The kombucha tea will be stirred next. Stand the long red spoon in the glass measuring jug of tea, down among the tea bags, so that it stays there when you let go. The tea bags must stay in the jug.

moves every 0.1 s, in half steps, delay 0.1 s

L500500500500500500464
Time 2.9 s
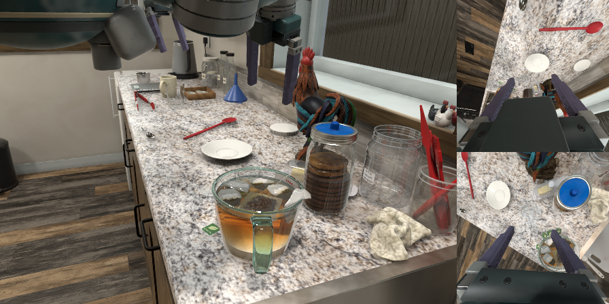C523 R520533401503595532566522428080e498492333 L463524491533591475557503582080e388466500

R509494496500502500500 L502506504505506499500
R525482489500506500500 L504516509514516496500
R545470477500512500500 L508524514521526496500
R562464469500516500500 L510528515524530495500
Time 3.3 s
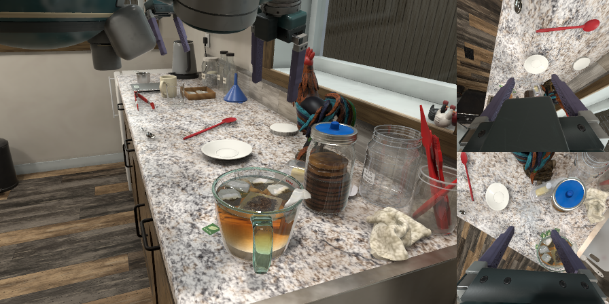C523 R523531400503595532564522426080e498491333 L463526492532592478562497578078e389467500

R572464463500518500500 L510530515525532496500
R576470460500520500500 L509532517525532496500
R568478463500518500500 L511534518525532496500
R552486470498514499500 L511534518527532497500
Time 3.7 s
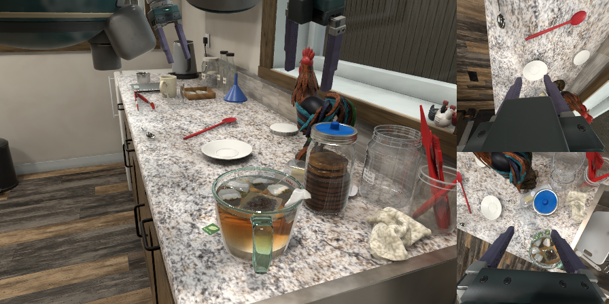C523 R537524393507595532554523419080e499486333 L466532495531594486578483561044e391471502

R532494481499510497500 L510536515526532499500
L509536517526532499500
R504500498 L509540517525532501500
L511540518525532501500
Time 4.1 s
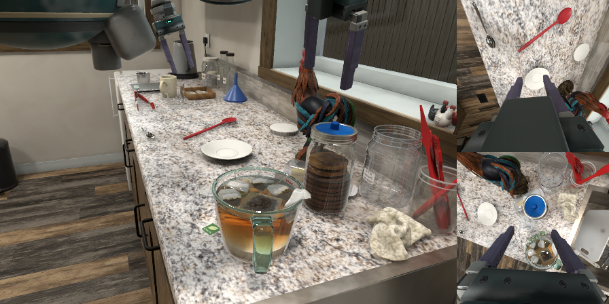C523 R543523389509595531549523416080e500484334 L468540499530595497589473538044e394476503

L511544518525532501500
R500500500 L509544517524532502500
L509546517526532503500
L509546517525534505500
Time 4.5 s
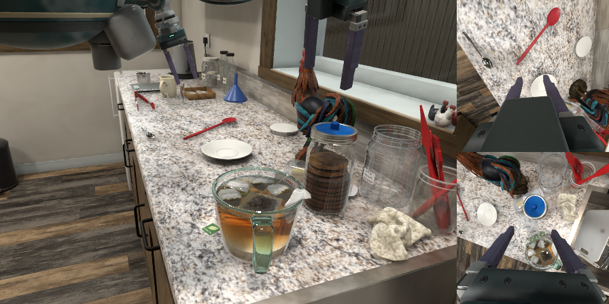C523 R543523389510595531549522416080e500484334 L470548502529596506595470512044e397483503

L509548517525532505500
L509552517525532505500
L510554515524532507500
L511554518526532508500
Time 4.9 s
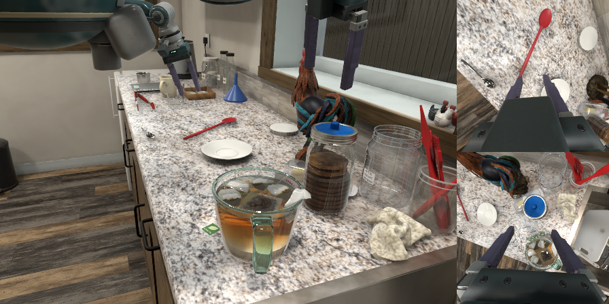C523 R543523389510595531549522416080e500484334 L471559506528595516595474485044e400490502

L511554518525532509500
L509558517525532509500
L510560515525532509500
L509560517524532511500
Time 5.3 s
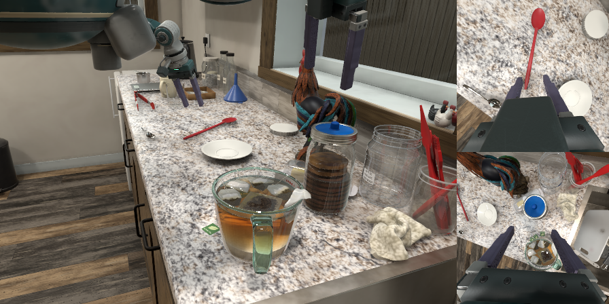C523 R543523389510595531549522416080e500484334 L473570509526593525591485461044e404498500

L509556517522530510500
L508552514520528509500
L505538507515520506500
L502518504
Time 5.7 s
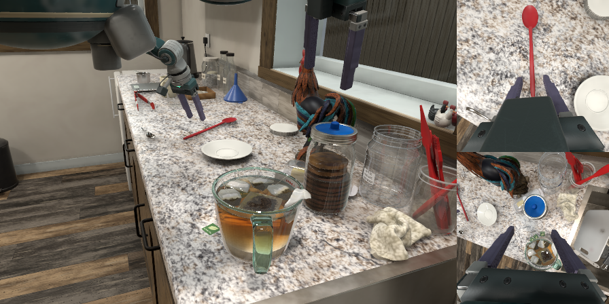C523 R543523389510595531549522416080e500484334 L475581512526591533581498442044e408505497

hold
hold
L500502500
L500514504
L503528506500502500500
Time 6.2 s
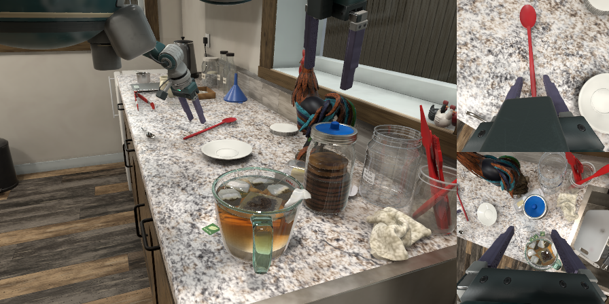C523 R543523389510595531549522416080e500484334 L475582512526590535580500440044e409507496

L504538509
L504540509500502500500
L502538508500502500500
L502532508
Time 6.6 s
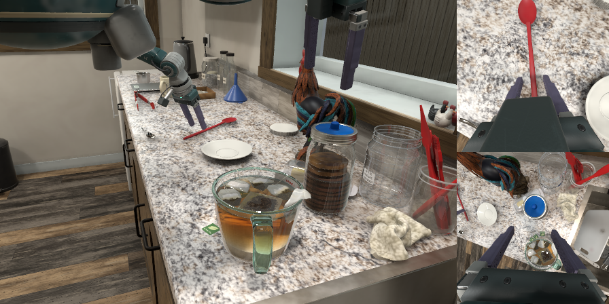C523 R543523389510595531549522416080e500484334 L476589514526590534579500439044e411510494

L501520505502502501500
hold
L500500500
hold
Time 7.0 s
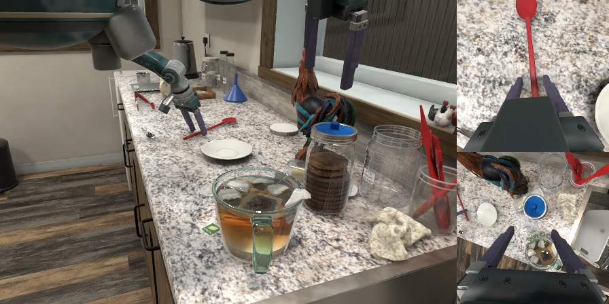C523 R543523389510595531549522416080e500484334 L476594515526590534579500438044e412512493

hold
L500500500500500500460
L500500500500500500460
L500500500500500500460
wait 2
L500500500500500500464
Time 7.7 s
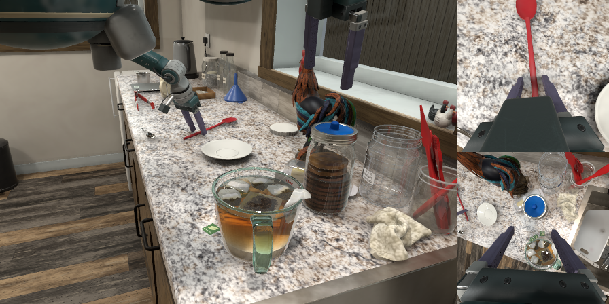C523 R543523389510595531549522416080e500484334 L476594515526590534579501438036e412512493

hold
hold
hold
hold
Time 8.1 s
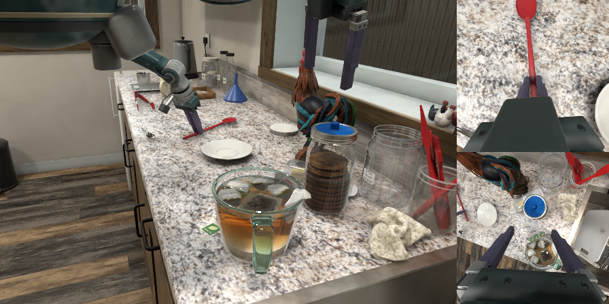C523 R543523389510595531549522416080e500484334 L476594515526590534579501438012e412512493

L501490498
L500472496
L502450492
L503432490
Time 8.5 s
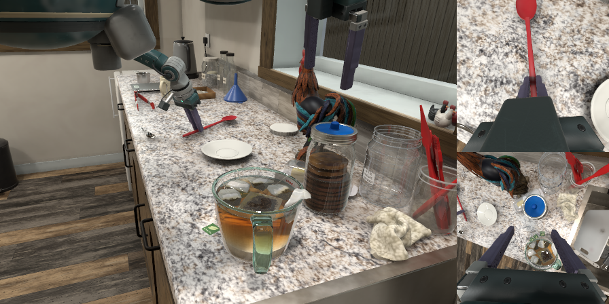C523 R543523389510595531549522416080e500484334 L476590514526590534579501438012e412511494

L504430489
L502442492
L501464494
hold
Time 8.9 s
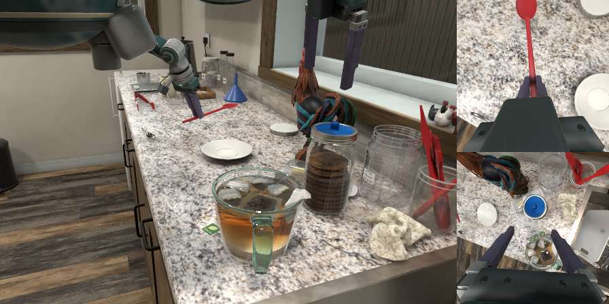C523 R543523389510595531549522416080e500484334 L477578512526590534579501438012e409505497

hold
hold
L504484477494500499500
L508466449488498500500
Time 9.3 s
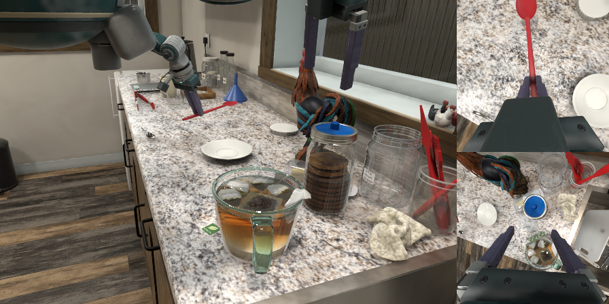C523 R543523389510595531549522416080e500484334 L477576512526590534579500438012e409504498

L510446425484498500500
L510436409481498501500
L510430402480498502500
L513430397479496504500
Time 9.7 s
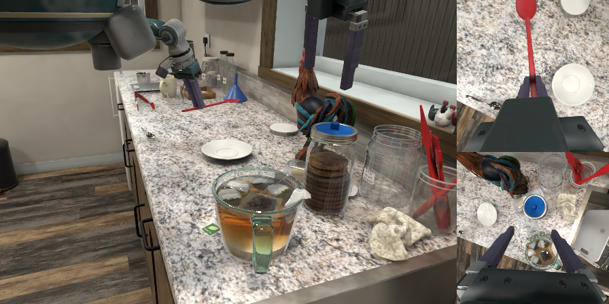C523 R543523389510595531549522416080e500484334 L479565496526593524580493440012e410503498

L513432397477496503500
L512432394477496503500
L512434394477498503500
L513434392477498503500
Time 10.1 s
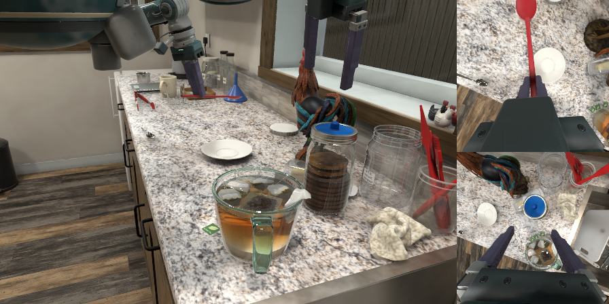C523 R543523389510595531549522416080e500484334 L481552476523597511581487443012e419504497

L513436390477496503500e574490480
L513440388477496503500e576468484
L513444388476498505500e577456482
L513446385476498505500e575450478
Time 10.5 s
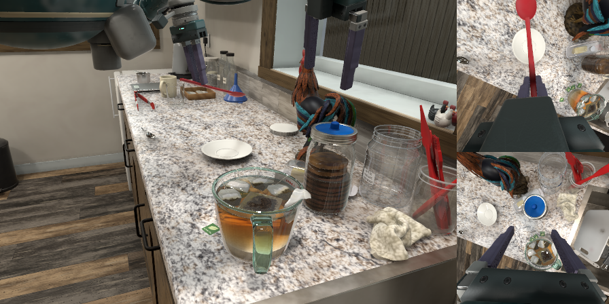C523 R543523389510595531549522416080e500484334 L484539454521598497583480448012e433502493

L512448382475496504500e571454469
L513450381475496504500e568456463
L513454381474496506500e565468452
L514456379474496506500
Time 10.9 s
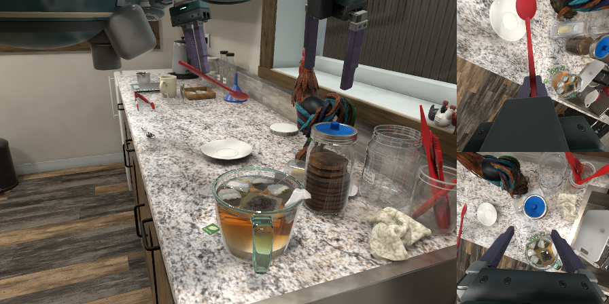C523 R543523389510595531549522416080e500484334 L486529431518597482585475453012e447493487

L515458377474496506500
L516462375474496506500
L513466376474496506500
L513470376474496506500
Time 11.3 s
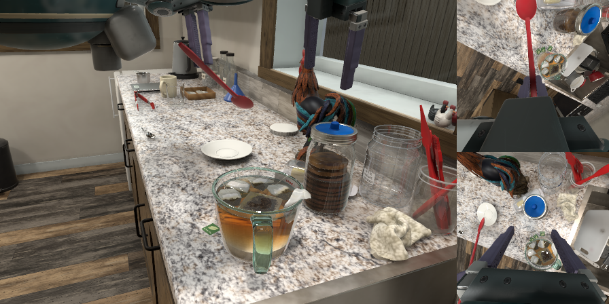C523 R543523389510595531549522416080e500484334 L489521407514593467587472460012e459490474

L514476374475496504500
L515480373474496506500
L515484373474496506500
L517486374474496506500
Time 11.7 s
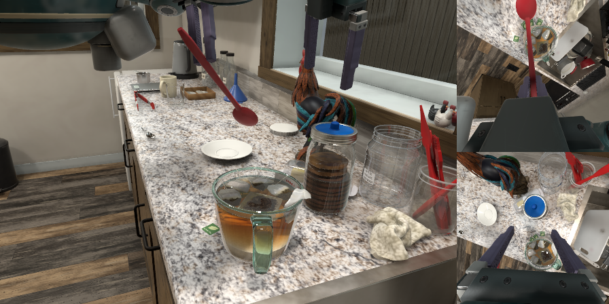C523 R543523389510595531549522416080e500484334 L492517382511587452590470467012e466489459

L515488373474496506500
L516490380474496506500
L513492397476496505500
L511496424483496502500e500488456
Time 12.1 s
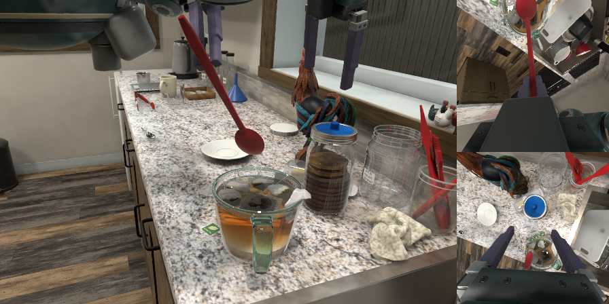C523 R543523389510595531549522416080e500484334 L494514358508578438592470474012e468489443

L507498456e499486481
L504500484496498500500
hold
hold
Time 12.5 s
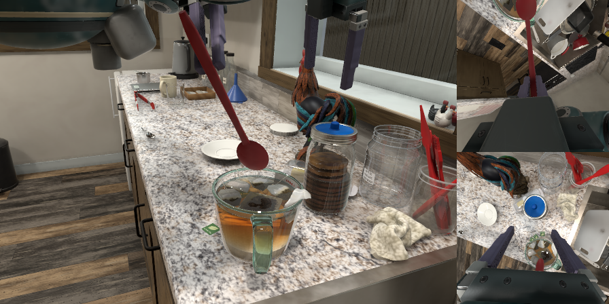C523 R543523389510595531549522416080e500484334 L495514350508574434592469477012e467487437

hold
Le503490502
Le506476510
Le506466513
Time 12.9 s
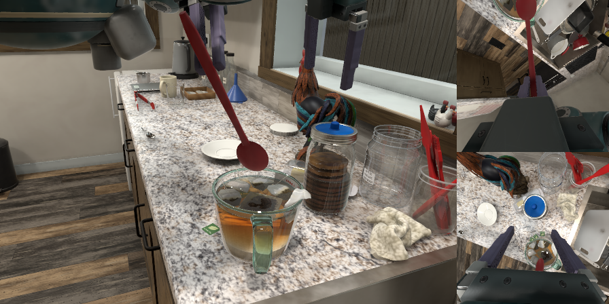C523 R543523389510595531549522416080e500484334 L495514350508574434592469477012e467487437

Le505460515
L502510501500502500500
L506532506
L509554508
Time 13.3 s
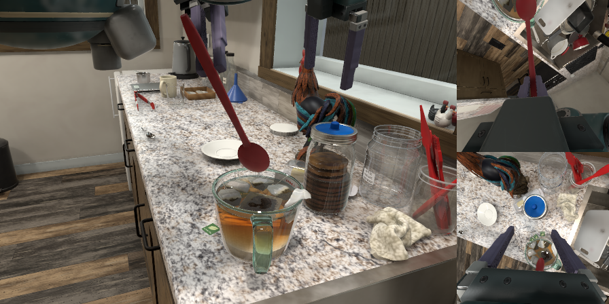C523 R543523389510595531549522416080e500484334 L496516350508574434592469477012e468481439

L513568510502500501500
L513570510
L512566507503500499500
L512562507502500497500
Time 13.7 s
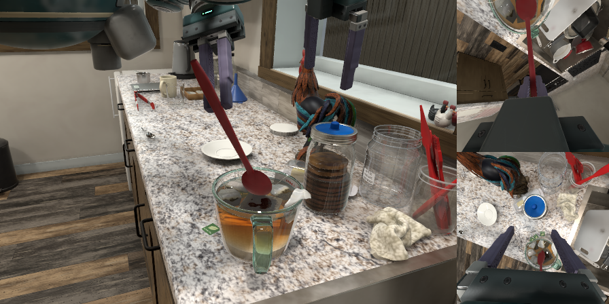C523 R543523389510595531549522416080e500484334 L498529352507575434592470476012e468487440

L509562508505500496500
L507564508507500492500
L502564504508500491500
L497560498510500490500
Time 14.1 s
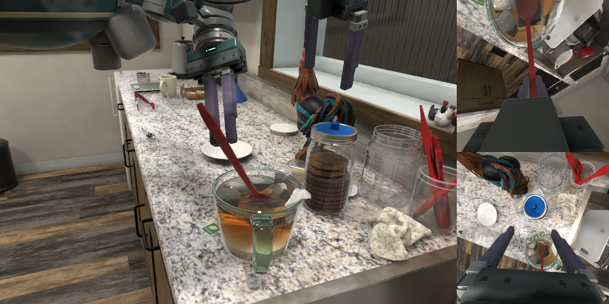C523 R543523389510595531549522416080e500484334 L500541353510577437591467475012e466493439

L492554493511500488500
L491550492512500486500
L491546492512500486500
L492532493510500490500
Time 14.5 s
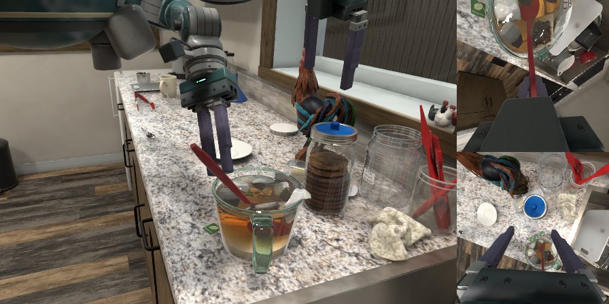C523 R543523389510595531549522416080e500484334 L498553352517580443588462472012e465496436

L496516495
hold
hold
hold
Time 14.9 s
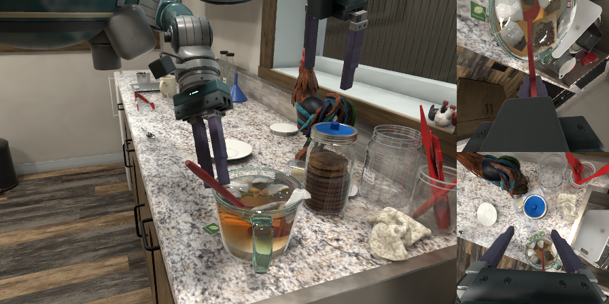C523 R543523389510595531549522416080e500484334 L498556351519582446587460471012e464497434

hold
hold
hold
hold
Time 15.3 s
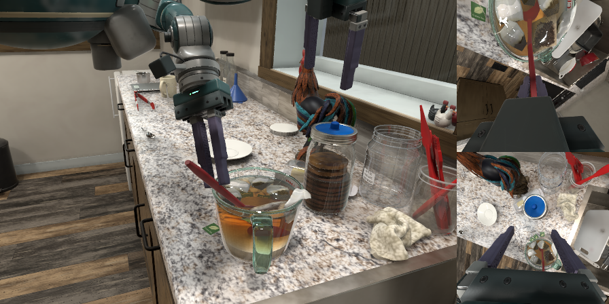C523 R543523389510595531549522416080e500484334 L498556351519582446587460471012e464497434

hold
hold
hold
hold
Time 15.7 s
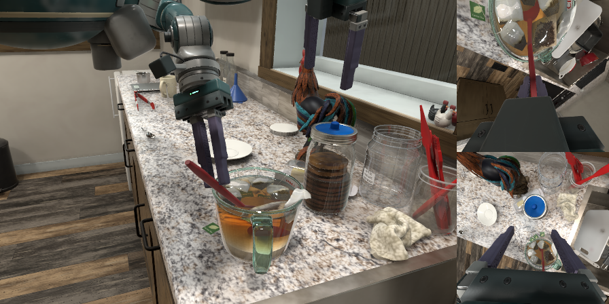C523 R543523389510595531549522416080e500484334 L498556351519582446587460471012e464497434

hold
L500500500500500500540
L500500500500500500540
L500500500500500500540
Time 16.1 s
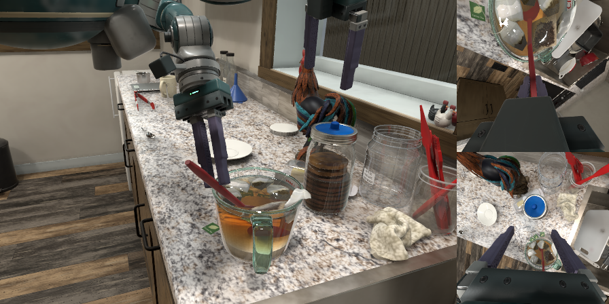C523 R543523389510595531549522416080e500484334 L498556351519582446587460471014e464497434

L500500500500500500537
hold
hold
hold
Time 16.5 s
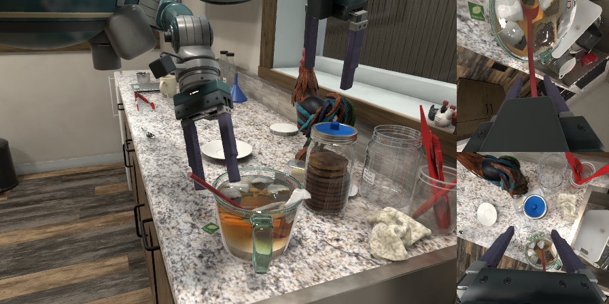C523 R543523389510595531549522416080e500484334 L498556351519582446587460471050e464497434

hold
L498496503
L496482511
L493464524
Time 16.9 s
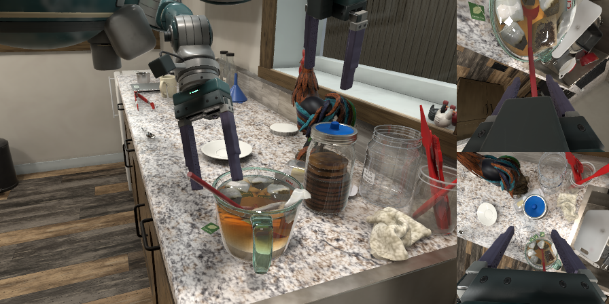C523 R543523389510595531549522416080e500484334 L497555352519582446587460471055e464497434

L488446532
L485436542
L483432546
L484434544
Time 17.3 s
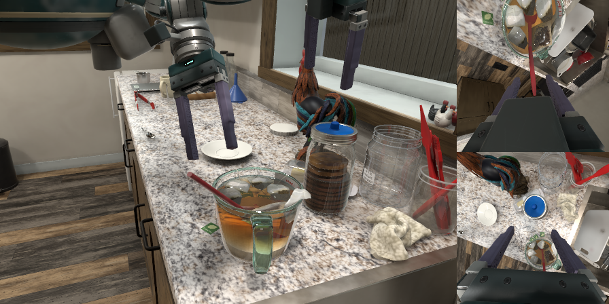C523 R543523389510595531549522416080e500484334 L495544359520582446587460471055e467492443

L487446534
L491464525
L495482513
hold
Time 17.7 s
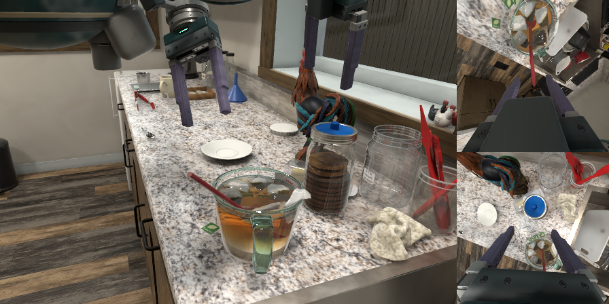C523 R543523389510595531549522416080e500484334 L493534365520582446587460471055e468486451

hold
hold
hold
hold
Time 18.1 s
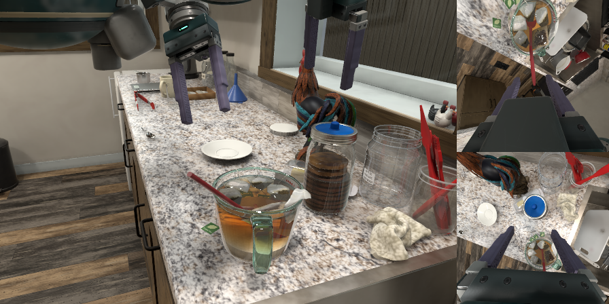C523 R543523389510595531549522416080e500484334 L493534365519582446587460471055e468486452

hold
hold
hold
hold
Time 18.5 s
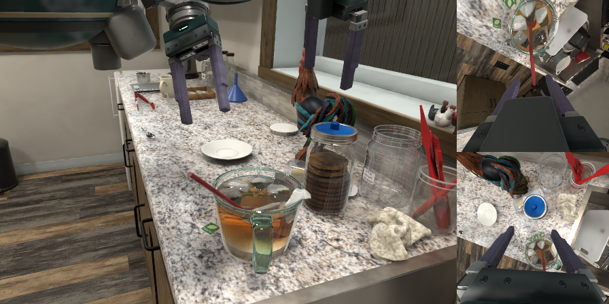C523 R543523389510595531549522416080e500484334 L493534365519582446587460471055e468486452

hold
hold
hold
hold
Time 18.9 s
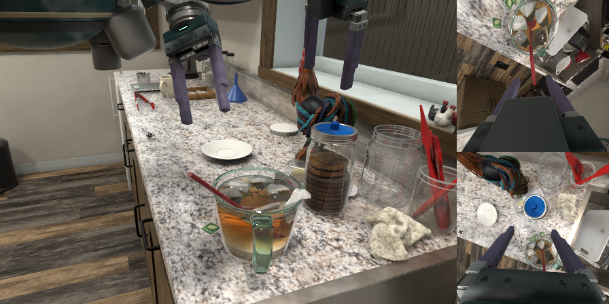C523 R543523389510595531549522416080e500484334 L493534365519582446587460471055e468486452

hold
hold
hold
hold
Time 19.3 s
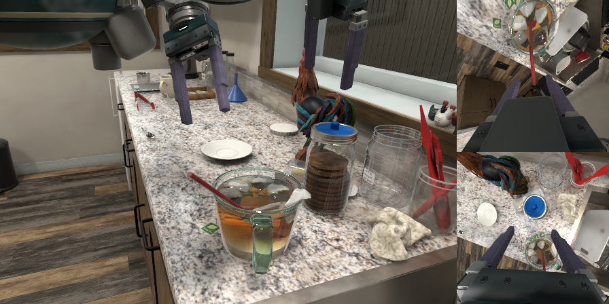C523 R543523389510595531549522416080e500484334 L493534365519582446587460471055e468486452

done
